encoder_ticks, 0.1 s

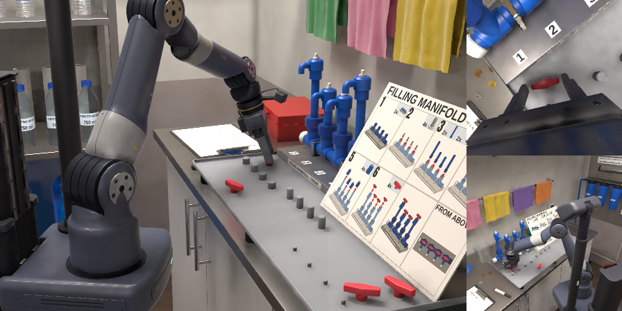R joints -61 34 81 -20 55 67, 364 419 75, 34 2 -94, 7 -100 0, 70. Torso joints 485. Base. Camera 473 -1126 580, -12 94 -31, 99 13 -1
1354,2439,2970,1819,2675,2816,70,485,0,0,2048

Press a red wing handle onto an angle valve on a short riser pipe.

1355,2448,2978,1815,2659,2822,70,485,0,0,2048
